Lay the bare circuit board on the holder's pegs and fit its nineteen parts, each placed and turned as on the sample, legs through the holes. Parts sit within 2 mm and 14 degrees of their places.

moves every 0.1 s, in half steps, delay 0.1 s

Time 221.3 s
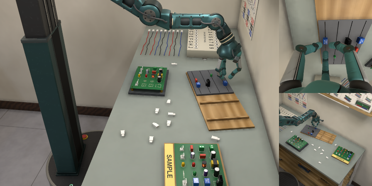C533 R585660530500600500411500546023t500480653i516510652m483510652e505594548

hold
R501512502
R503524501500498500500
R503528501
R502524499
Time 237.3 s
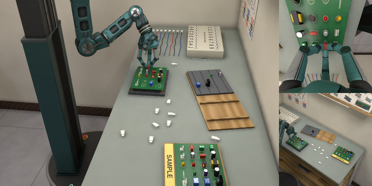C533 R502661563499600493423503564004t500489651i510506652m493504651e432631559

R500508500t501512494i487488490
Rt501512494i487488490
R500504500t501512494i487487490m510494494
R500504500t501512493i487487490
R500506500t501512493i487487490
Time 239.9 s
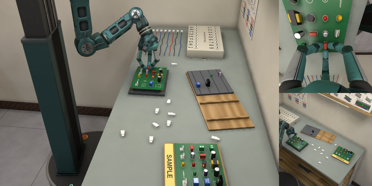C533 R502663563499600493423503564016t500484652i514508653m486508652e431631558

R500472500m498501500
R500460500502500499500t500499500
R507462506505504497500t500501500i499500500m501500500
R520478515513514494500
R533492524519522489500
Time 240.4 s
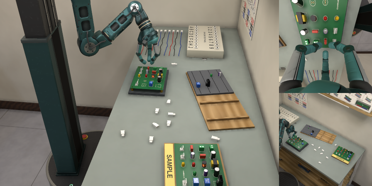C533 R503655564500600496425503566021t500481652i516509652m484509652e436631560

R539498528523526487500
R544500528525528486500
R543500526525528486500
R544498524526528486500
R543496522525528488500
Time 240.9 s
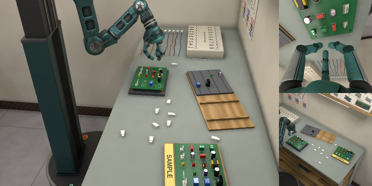C533 R513654571511598513440496580019t500482652i515509652m485509652e441631561

R544496519525530488500
R546496518525530488500
R545494517525530486500
R546492514524530489500
R545490512524530489500
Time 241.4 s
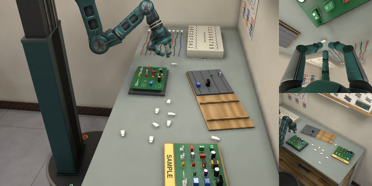C533 R525653576528591530462482591019t500482652i515509652m485509652e446630562

R546490509524530489500
R545490506524530491500
R544490504524530491500
R545488501524532491500
R544488499524532491500
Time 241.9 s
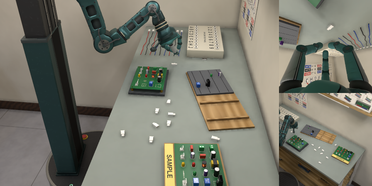C533 R538650579547579539487462592019t500482652i515509652m485509652e452629563

R543488498523532492500
R542488496523530492500
R542488491523530492500
R541486488523532494500
R540486486523532494500
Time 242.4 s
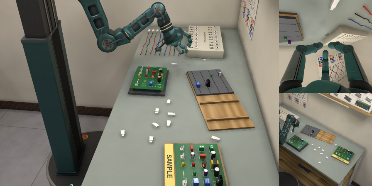C533 R549647578562568539506446584019t500482652i515509652m485509652e456628562

R539488484523532494500
R538488482523532494500
R538488482523532494500
R535490480523532494500
R534490478522532496500
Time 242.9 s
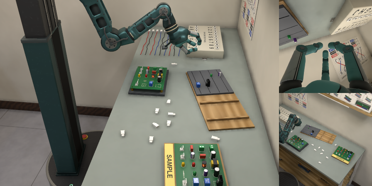C533 R560643573577555532526427564019t500482652i515509652m485509652e461627562

R532490474522532496500
R531492472522534496500
R529492471522534496500
R529492471522532496500
R526494470523532498500
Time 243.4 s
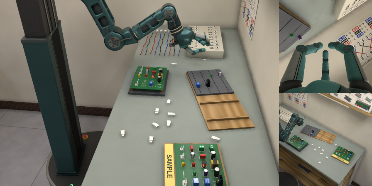C533 R568641567586548519537417541019t500482652i515509652m485509652e465626561

R525496469523534498500
R522496468523534498500
R520498467523532498500
R518498467523532498500
R517498466522532499500
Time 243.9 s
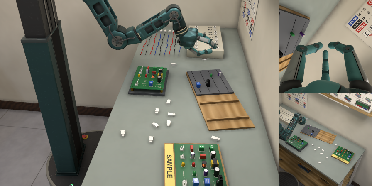C533 R574640558590543503543410510019t500482652i515509652m485509652e469624559

R517500466522534501500
R514502465522534501500
R513504465522532501500
R508504465522532501500
R508504465522532501500
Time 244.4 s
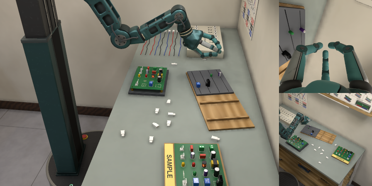C533 R578640548588545483541412476019t500482652i515509652m485509652e474622557

R506504466522534501500
R505508467522534501500
R504508470522532501500
R504508470523532502500
R501508469523532502500
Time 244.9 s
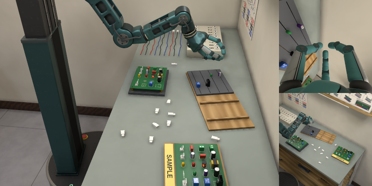C533 R580642539581550469531419451019t500482652i515509652m485509652e476620555

R500508476519526502500
R499504489
hold
hold
hold
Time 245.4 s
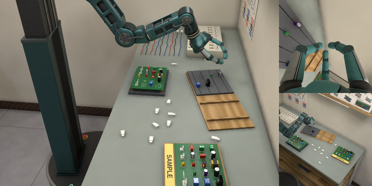C533 R579643535574555462522426436019t500482652i515509652m485509652e478619554

R498504490510514502500
R497510479517528503500
R496512473521532503500
R495512476524532504500
R494510478524532504500
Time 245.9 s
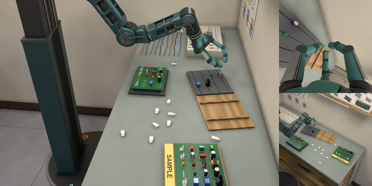C533 R578645530566562457512435425019t500482652i515509652m485509652e480618553

R493512479524532504500
R491514480522532505500
R492512482522532505500
R491512485522532505500
R490512487525532506500
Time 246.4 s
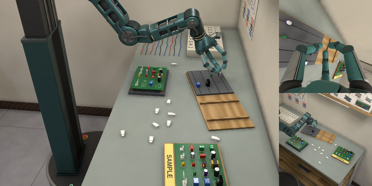C533 R576649525550574454490452413019t500482652i515509652m485509652e483616550

R490512489525532506500
R491510491523532507500
R490512492523532507500
R488510492523532507500
R489510494525532506500
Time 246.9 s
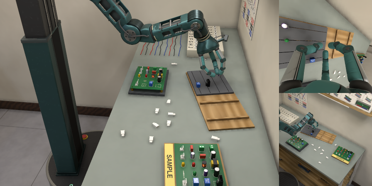C533 R572653523530586460464472411019t500482652i515509652m485509652e486613546

R490510498525530506500
R490508498524530509500
R489506501524530509500
R490506502524532509500
R491508504524532509500
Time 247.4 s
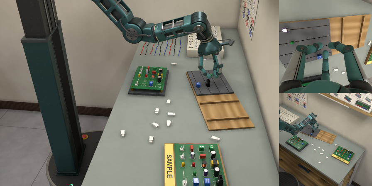C533 R569655523514595474442487420019t500482652i515509652m485509652e488610543

R494504505526530508500
R492504506526528508500
R492504506523526507500
R494504505519526507500
R496506506517522508500
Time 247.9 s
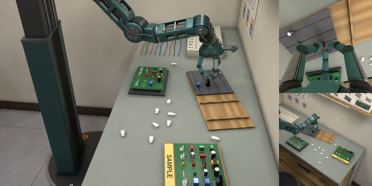C533 R567656525504599491425497434019t500482652i515509652m485509652e490608540

R498508505514516507500
R499514503510510502500
R498518501504506500500
R498514501503502501500
hold
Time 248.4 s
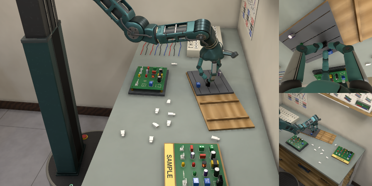C533 R567660526500600500418500443019t500482652i515509652m485509652e490607539

hold
hold
R500508500500504500500
R500514500500508500500
R498518501
R500516500
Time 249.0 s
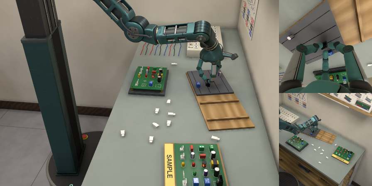C533 R567661526500600500417500445019t500482652i515509652m485509652e490608539

R500512500
R500506500
R500502500
hold
Rt500502500i498499500m502499500
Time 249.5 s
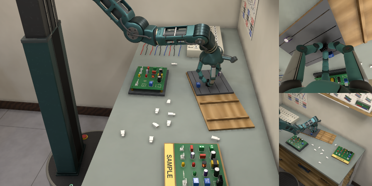C533 R566664526500600500416500445019t500482652i515509652m485509652e490608539

Rt500504500i496498500m504498500
Rt500504500m504498500
Rt500504500i496498500m504497500
Rt500499500i496497500m500500499
Ri496498500m500500499
Rt500502499i499499499m503498499
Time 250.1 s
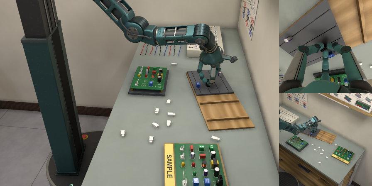C533 R567664526500600500416500445012t500485653i511506653m488507653e490608539

Rt500506498i495497497m508496497
Rt500509497i492495495m511493495
Rt500509496i491495494m512493493
hold
Ri493496495
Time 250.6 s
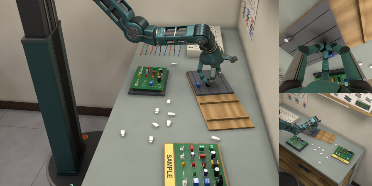C533 R566664526500600500416500445008t500487652i508505651m489507653e490608539

Ri493496496
hold
hold
R500482500t500512494i489494493m516491490
R498462501t500513494i488493493m517490490
R488444499500502500500
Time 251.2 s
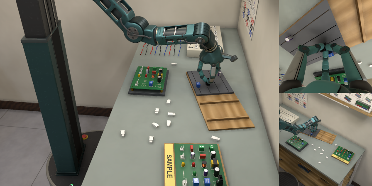C533 R567662526500600500416500445007t500487652i507504651m489506652e490608539

R472436497500504500500m518490489
R443442496503508501500i489494493
R415458493505510502500t500512493i489494493
R397474493506512504500i489494493
R393484492506512504500
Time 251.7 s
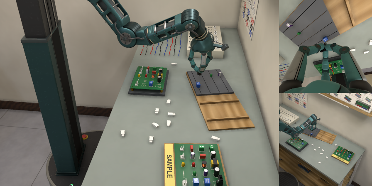C533 R553648525500600502413501451006t500487652i507504651m489506652e483613539

R391492493506512504500
R391496493508512503500
R393502492509512505500i490495494
R395508493507512506500
R406516493504510505500
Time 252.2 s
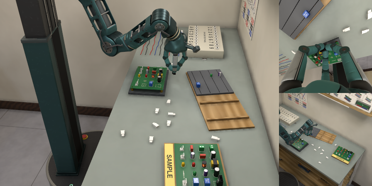C533 R526647523499600508408502460006t500487652i507504651m489506652e465624541

R422524494504508505500
R453536498503506503500
R482546499
R497544499
R500534500i490496494m519489488
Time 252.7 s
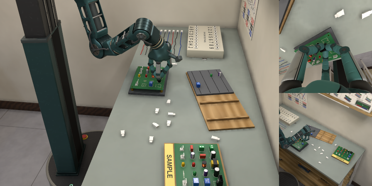C533 R512655522498599511406502466006t500487652i507504651m489506652e452628546

R500518500i490496495
Ri490496495
R500500500i490496495
Ri490496494
Ri490496494
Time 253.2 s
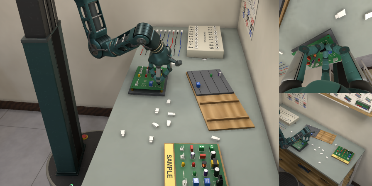C533 R512658522498599511406501466006t500487652i507504651m489506652e450629547

Ri490496494
Ri490496495
R499500498500502500500i490496495
R498502496500504500500i490496495
Ri490496495
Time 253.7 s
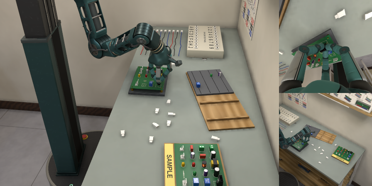C533 R512658522498599511406501466006t500487652i507504651m489506652e450629547

R500504500i490496495
R500506500i490496495
R500508500i490496494
Ri490497494m519489487
R500504500i490497494
